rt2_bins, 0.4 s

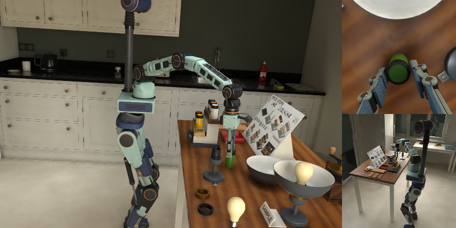R 468 -549 77, 8 -3 -100, -39 -92 0, 42. Base. Camera 124 -1819 624, 4 96 -29, 100 -3 6

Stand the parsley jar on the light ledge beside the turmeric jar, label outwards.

0 128 128 129 128 128 128 200 128 128 128
